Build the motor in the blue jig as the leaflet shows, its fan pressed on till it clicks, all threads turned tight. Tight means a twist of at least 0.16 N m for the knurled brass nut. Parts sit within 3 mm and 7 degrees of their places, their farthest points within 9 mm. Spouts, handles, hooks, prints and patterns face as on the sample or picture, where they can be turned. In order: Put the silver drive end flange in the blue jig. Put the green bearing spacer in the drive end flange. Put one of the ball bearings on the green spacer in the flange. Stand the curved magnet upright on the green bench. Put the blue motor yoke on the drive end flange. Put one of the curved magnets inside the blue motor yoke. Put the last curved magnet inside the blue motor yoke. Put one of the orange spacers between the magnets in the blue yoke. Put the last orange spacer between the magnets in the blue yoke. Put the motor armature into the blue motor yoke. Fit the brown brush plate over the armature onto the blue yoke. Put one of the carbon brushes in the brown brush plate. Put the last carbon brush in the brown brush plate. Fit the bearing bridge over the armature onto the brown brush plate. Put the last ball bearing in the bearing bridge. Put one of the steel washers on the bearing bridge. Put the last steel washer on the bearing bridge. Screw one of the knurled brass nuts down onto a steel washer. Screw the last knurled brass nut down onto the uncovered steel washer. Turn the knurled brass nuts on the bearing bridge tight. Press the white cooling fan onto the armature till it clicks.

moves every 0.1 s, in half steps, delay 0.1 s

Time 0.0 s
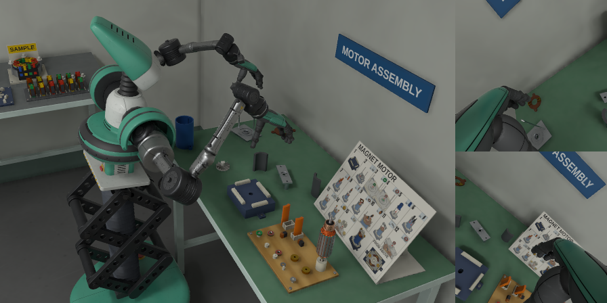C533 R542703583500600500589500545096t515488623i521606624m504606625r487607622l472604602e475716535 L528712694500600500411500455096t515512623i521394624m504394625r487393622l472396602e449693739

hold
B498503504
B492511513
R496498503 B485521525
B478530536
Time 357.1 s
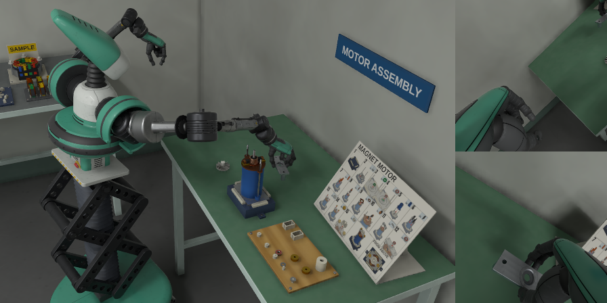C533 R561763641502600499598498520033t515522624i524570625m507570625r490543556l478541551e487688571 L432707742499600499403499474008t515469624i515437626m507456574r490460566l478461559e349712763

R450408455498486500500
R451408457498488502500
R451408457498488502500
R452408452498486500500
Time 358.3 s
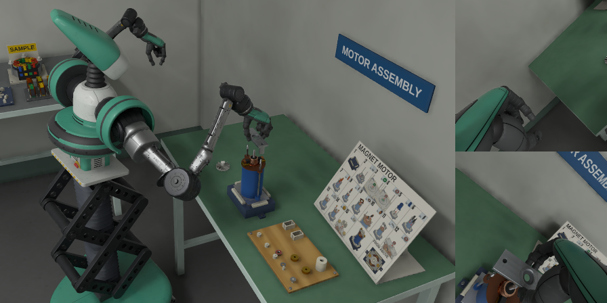C533 R534719613501600500591499541033t516522624i523570625m506570625r490543556l478541551e474730555 L432707742499600499403499474008t515469624i515437626m507456574r490460566l478461559e349712763

hold
hold
hold
hold
R500502498500498500500
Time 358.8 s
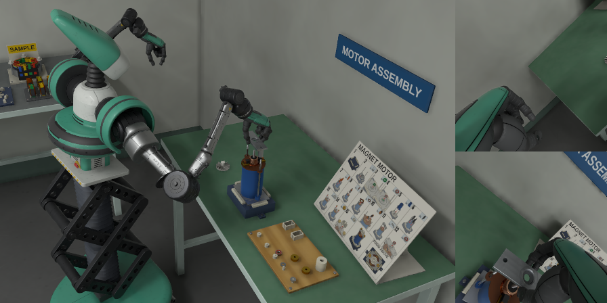C533 R534721613501600499591500541033t517522624i523570625m506570625r490543556l478541551e473732555 L432707742499600499403499474008t515469624i515437626m507456574r490460566l478461559e349712763

R501504496500496500500t501529491i499485496
R501506494500496500500
R499506494498496500500
hold
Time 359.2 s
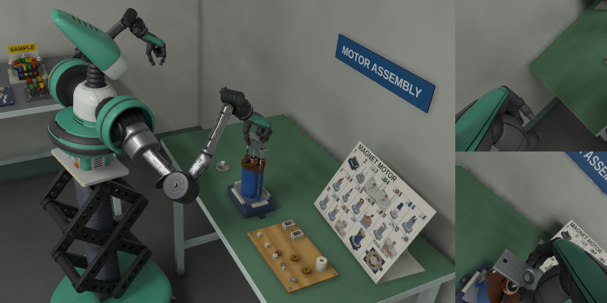C533 R534723612501600499590500543033t516522624i523570625m506570625r490543556l478541551e472733555 L432707742499600499403499474008t515469624i515437626m507456574r490460566l478461559e349712763

R500498498
hold
hold
R498502500500502498500
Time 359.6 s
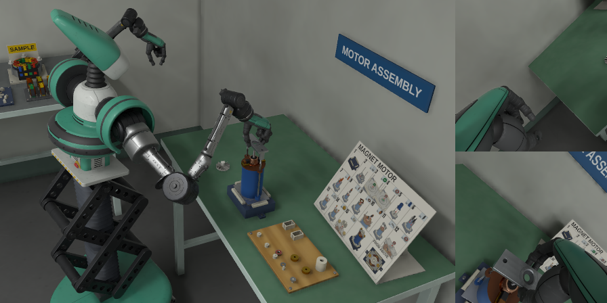C533 R534723611501600498590500544033t516522624i523570625m506570625r490543556l478541551e472734555 L432707742499600499403499474008t515469624i515437626m507456574r490460566l478461559e349712763

R496506501502504498500
R498508500
R498510500
R498508502
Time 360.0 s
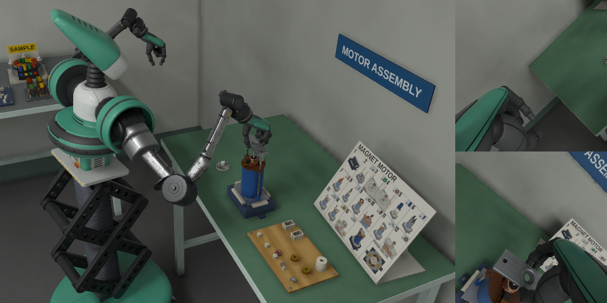C533 R534725612502600499591499542033t516522624i523570625m506570625r490543556l478541551e471736555 L432707742499600499403499474008t515469624i515437626m507456574r490460566l478461559e349712763

R498506500
R500502500
hold
hold
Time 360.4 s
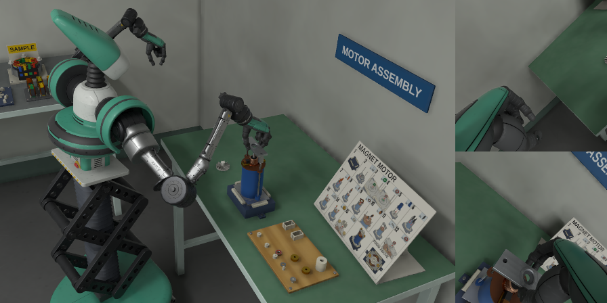C533 R534727612502600499591499543033t516522624i523570625m506570625r490543556l478541551e471737556 L432707742499600499403499474008t515469624i515437626m507456574r490460566l478461559e349712763

hold
R498506500t501529491
R498516500
R498530500
R498538500500500498500
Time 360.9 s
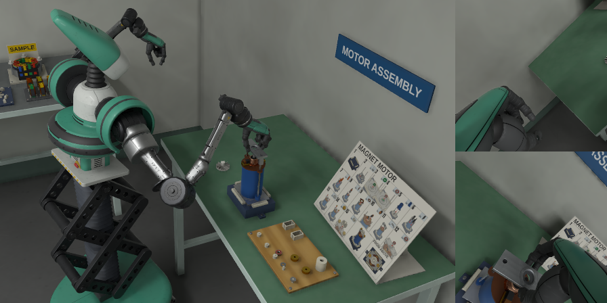C533 R534730612501600499591499542033t515522624i523570625m506570625r490543556l478541551e470739556 L432707742499600499403499474008t515469624i515437626m507456574r490460566l478461559e349712763

R498532500
R500520500
R500510500
R498508500
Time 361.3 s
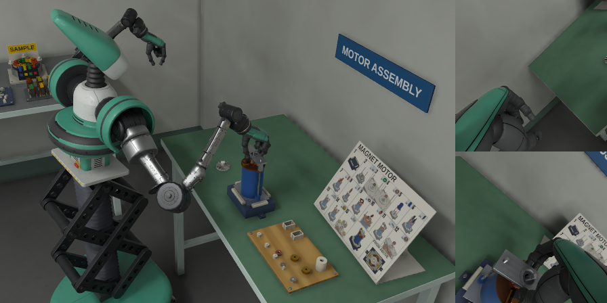C533 R534736612502600498591499542033t515522624i523570625m506570625r490543556l478541551e467744556 L432707742499600499403499474008t515469624i515437626m507456574r490460566l478461559e349712763

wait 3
R500504500t500515497i500493499m500493498
R500502500t500501500i500500501m500499500
R500500500t500499500i500501500m500501500
Rt500499500i500501500m500501500
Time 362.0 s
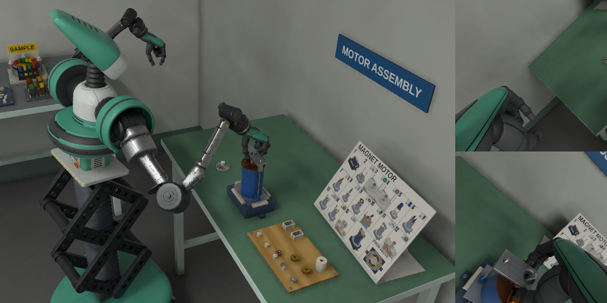C533 R534736612503600498591498542035t515521624i523571626m506571626r490543556l478541551e466744556 L431707742499600499403499474008t515469624i515437626m507456574r490460566l478461559e349712763

Rt500499500i500502500m500502500
Rt500498500i500503500m500503500
Rt500494500i500506500m500506500r500498504l500499503
Rt500495500r500499504
Rt500498500r500498507l501498506
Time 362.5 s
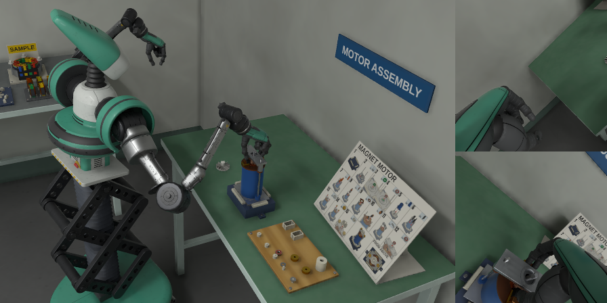C533 R534736612502600498591499542045t515516624i523577626m506577626r490542558l478541552e466744556 L431707742499600499403499474008t515469624i515437626m507456574r490460566l478461559e349712763

Rl500499504
Rr500500503l500500502
Rr500500502l500500502
Rr500500502
R500492500
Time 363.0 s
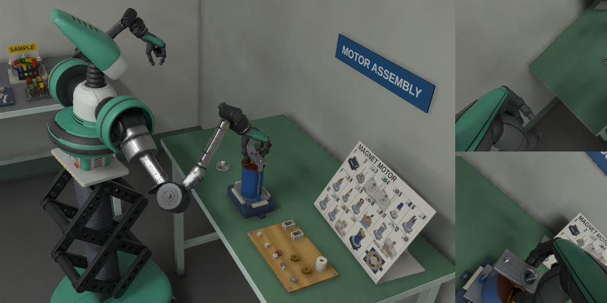C533 R534736612502600498591499542048t515515624i523578626m506578626r490541564l478539558e466744556 L431707742499600499403499474008t515469624i515437626m507456574r490460566l478461559e349712763

R500482500r500500502l501500501
R500470500l501500501
R500462500e517468493
R500466500
